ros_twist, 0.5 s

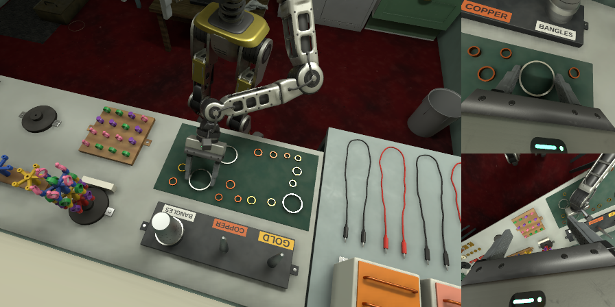R 402 35 401, 0 0 -100, 0 100 0, 110. L 567 249 16, 69 18 -71, 26 -97 0, 69. Base. Camera 799 484 759, -42 -24 -88, -51 86 1

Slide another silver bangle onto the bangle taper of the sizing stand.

right_twist: {linear: {x: 0.000, y: 0.000, z: 0.000}, angular: {x: 0.00, y: 0.00, z: 0.00}}
right_gripper: {position: 0.110}
left_twist: {linear: {x: 0.070, y: 0.008, z: 0.163}, angular: {x: 0.00, y: 0.00, z: 0.00}}
left_gripper: {position: 0.059}
cmd_vel: {linear: {x: 0.000, y: 0.000}, angular: {z: 0.000}}
